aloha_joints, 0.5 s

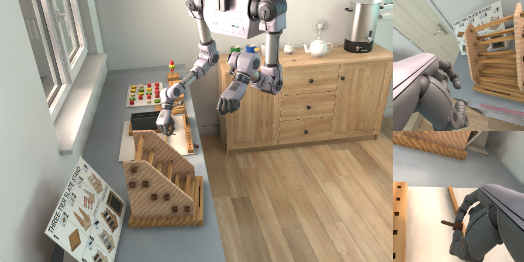R joints -21 4 94 30 -44 -23, 303 -221 53, -9 22 -97, 97 23 -4, 4, tips 15 32 108, 22 58 109, 5 44 67, -12 41 59, -27 39 53. L joints -6 1 139 0 -91 0, 401 276 377, 8 2 -100, -100 0 -8, 11, tips 15 -28 108, 22 -65 109, 5 -44 74, -11 -40 66, -27 -38 59. Torso joints 678. Base. Camera 1429 1147 1083, -60 -62 -50, -69 72 -6
[-0.105, 0.019, 2.422, -0.001, -1.592, 0.000, 0.11, 0.015, -0.028, 0.108, 0.022, -0.065, 0.109, 0.005, -0.044, 0.074, -0.011, -0.040, 0.066, -0.027, -0.038, 0.059, -0.369, 0.063, 1.643, 0.524, -0.761, -0.395, 0.04, 0.015, 0.032, 0.108, 0.022, 0.058, 0.109, 0.005, 0.044, 0.067, -0.012, 0.041, 0.059, -0.027, 0.039, 0.053, 0.678, 0.000, 0.000, 0.000]

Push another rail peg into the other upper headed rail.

[-0.105, 0.018, 2.422, -0.002, -1.592, 0.000, 0.11, 0.015, -0.028, 0.108, 0.022, -0.064, 0.109, 0.005, -0.044, 0.074, -0.011, -0.040, 0.065, -0.027, -0.037, 0.058, -0.114, 0.153, 1.414, 0.566, -0.765, -0.298, 0.01, 0.016, 0.034, 0.108, 0.022, 0.055, 0.109, 0.005, 0.044, 0.067, -0.012, 0.041, 0.059, -0.027, 0.039, 0.053, 0.678, 0.000, 0.000, 0.000]
